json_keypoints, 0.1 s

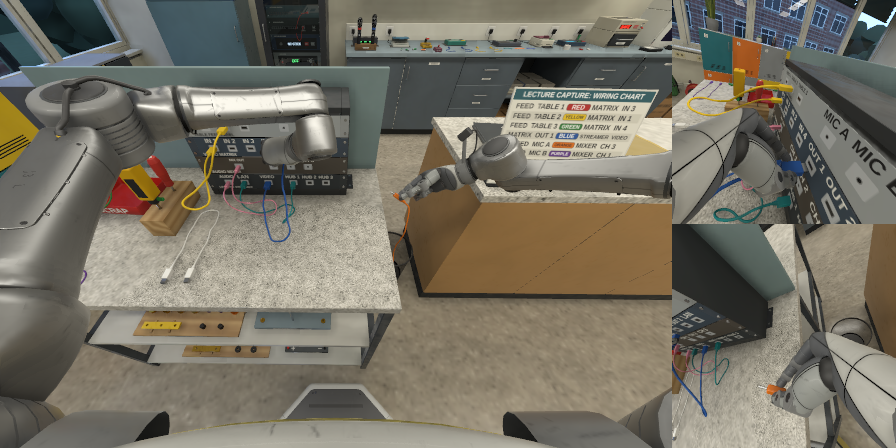R 611 -185 998, -30 85 -43, 81 -1 -59, 2, tips 16 35 135, 18 58 135, 7 48 67, -11 47 60. L 724 154 1057, 74 3 -67, 5 -100 1, 8, tips 15 -30 134, 17 -60 136, 7 -48 67, -11 -47 60. Base. Head 0 48. Camera 136 -2 1410, 67 0 -75, 0 -100 0
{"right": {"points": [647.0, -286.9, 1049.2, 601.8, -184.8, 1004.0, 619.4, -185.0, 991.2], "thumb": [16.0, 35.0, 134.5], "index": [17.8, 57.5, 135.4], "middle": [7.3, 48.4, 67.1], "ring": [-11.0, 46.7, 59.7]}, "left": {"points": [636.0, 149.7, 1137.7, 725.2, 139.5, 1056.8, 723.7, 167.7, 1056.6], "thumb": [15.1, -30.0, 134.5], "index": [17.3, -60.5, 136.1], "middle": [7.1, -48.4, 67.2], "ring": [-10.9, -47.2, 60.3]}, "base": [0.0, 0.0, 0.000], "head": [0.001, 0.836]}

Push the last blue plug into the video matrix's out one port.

{"right": {"points": [647.1, -286.7, 1049.3, 602.6, -184.5, 1003.5, 618.8, -184.7, 991.7], "thumb": [20.0, 51.0, 129.5], "index": [20.5, 41.7, 129.6], "ring": [-11.0, 47.4, 59.7]}, "left": {"points": [639.6, 147.5, 1135.9, 730.7, 143.8, 1057.3, 729.2, 163.7, 1057.1], "thumb": [17.1, -49.0, 129.5], "index": [20.3, -42.5, 129.1], "ring": [-10.9, -47.1, 60.3]}, "head": [0.001, 0.833]}
